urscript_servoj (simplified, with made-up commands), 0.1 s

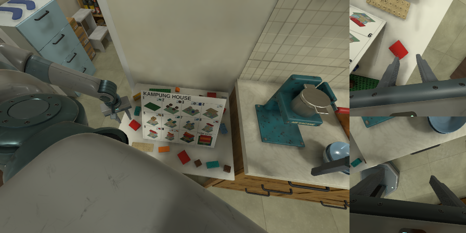R joints 122 64 -136 130 89 -69 61, 442 -359 311, 0 0 -100, 0 -100 0, 128. L joints 70 90 -119 129 47 -56 -67, 289 503 109, 5 8 -100, -85 53 0, 48. Torso joints 831. Base. Head 34 58. Camera 110 39 801, 43 30 -85, 56 -83 0
right: servoj([2.1252, 1.1228, -2.3788, 2.2726, 1.5559, -1.1957, 1.0609])
right: rq_move(0)
left: servoj([1.2150, 1.5759, -2.0785, 2.2522, 0.8258, -0.9688, -1.1737])
left: rq_move(160)
set_torso([0.831])
set_base([0.000, 0.000, 0.0000])
set_head([0.5973, 1.0179])

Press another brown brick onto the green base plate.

right: servoj([2.1242, 1.1221, -2.3786, 2.2710, 1.5563, -1.1948, 1.0599])
left: servoj([1.1454, 1.4794, -2.0938, 2.3945, 0.7096, -1.0486, -0.9178])
set_base([0.000, 0.000, 0.0004])
